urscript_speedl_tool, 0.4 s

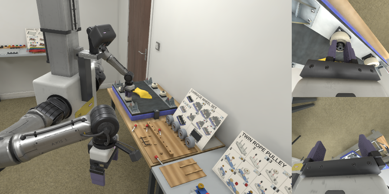R -91 494 458, 0 100 0, -23 0 -97, 94. L -97 807 1569, 0 100 0, -79 -1 61, 23. Base. Camera 932, 3 46 89, 100 -7 0

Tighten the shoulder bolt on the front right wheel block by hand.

speedl(in_tool([0.000, 0.000, 0.000, 0.00, 0.00, 0.00]), a=5) # right
rq_move(0) # right
speedl(in_tool([0.001, -0.001, -0.001, -0.01, 0.01, -2.22]), a=5) # left
rq_move(193) # left
set_base([0.000, 0.000, 0.000])
